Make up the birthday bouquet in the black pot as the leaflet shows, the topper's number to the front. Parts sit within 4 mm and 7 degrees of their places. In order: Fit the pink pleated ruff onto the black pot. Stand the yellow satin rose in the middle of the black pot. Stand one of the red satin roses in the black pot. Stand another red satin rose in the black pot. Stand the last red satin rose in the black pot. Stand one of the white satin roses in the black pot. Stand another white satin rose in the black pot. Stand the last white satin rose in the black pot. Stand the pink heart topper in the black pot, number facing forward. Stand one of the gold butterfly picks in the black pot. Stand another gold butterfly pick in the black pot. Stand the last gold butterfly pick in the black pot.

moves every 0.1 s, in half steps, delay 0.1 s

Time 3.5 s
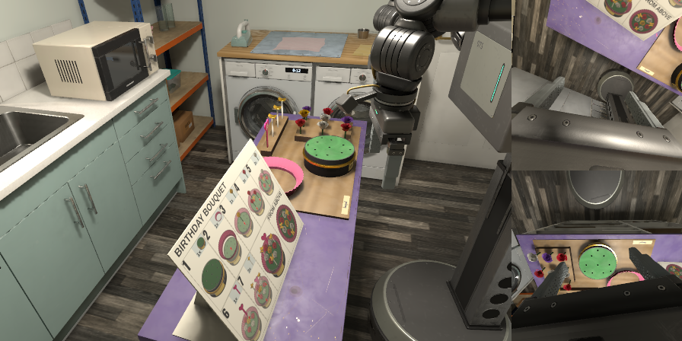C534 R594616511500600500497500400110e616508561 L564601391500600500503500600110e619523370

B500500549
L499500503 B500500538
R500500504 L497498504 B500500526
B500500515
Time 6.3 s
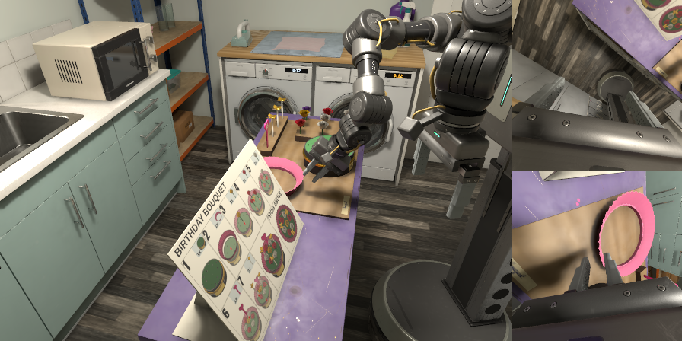C534 R538668479449584521422445531026e578569512 L580601374500600500488500599110e640523360

R492510506
hold
hold
hold
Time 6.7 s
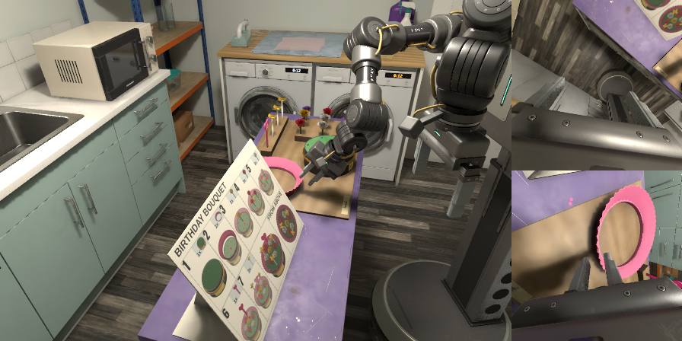C534 R537670480448582523425443534026e579574510 L580601375500600500488500599110e640523360

R500500500
R499502503
R493510508
R487520514e491522514
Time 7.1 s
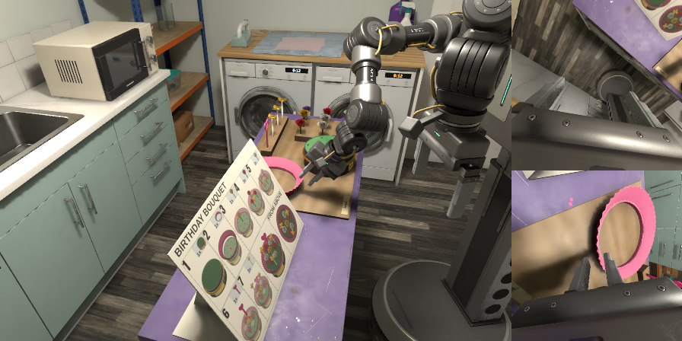C534 R537670480448582523425443534026e578574510 L580601374500600500488500599110e640523360

R480528517e487538518
R477532517e489538517
R480532513e491536514
R482526509e493528508
